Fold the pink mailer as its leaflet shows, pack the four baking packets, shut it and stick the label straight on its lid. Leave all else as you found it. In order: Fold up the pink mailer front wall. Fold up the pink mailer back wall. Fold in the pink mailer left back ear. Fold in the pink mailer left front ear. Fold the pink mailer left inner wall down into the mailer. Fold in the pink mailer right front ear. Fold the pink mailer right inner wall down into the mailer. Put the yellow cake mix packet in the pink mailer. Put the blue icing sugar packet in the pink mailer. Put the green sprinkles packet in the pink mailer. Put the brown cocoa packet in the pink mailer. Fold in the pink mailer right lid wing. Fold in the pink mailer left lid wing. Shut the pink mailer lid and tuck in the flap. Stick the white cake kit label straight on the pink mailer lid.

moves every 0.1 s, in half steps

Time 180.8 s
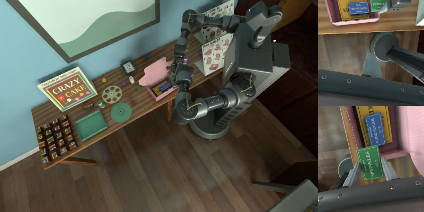C566 R511772438485598489443501582049e540681500 L520731391506597525596487525000e516659312

R386524475e484514432
R391530475
R422552483
R454574491
R481588499
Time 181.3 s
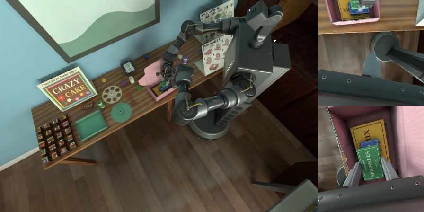C566 R492784433485598489443501582049e538688484 L520731390507597525596487525000e515659312

R492588502
R501568502
R501544502501500502514
R501518502501500502513
R501508502
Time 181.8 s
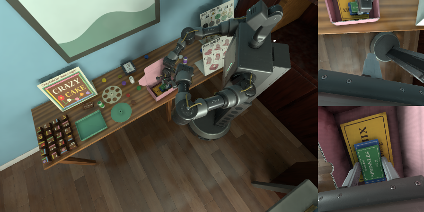C566 R491796433484598489443500582058e539699481 L520731390507597525596487525000e515659312

hold
R500500500
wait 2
R500456500e493464510
R502414501e490434522
R507388502e492418529
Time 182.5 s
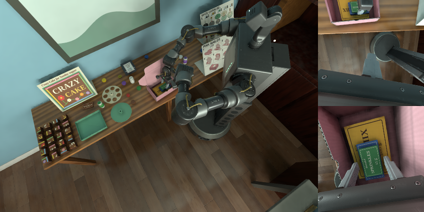C566 R491789433484598489443500582062e538693483 L520731390507597525596487525000e516659312

R521394500499498498500
R550412500
R578434503498496499500
R597448505498496499500
R601450510497496497500e513464559
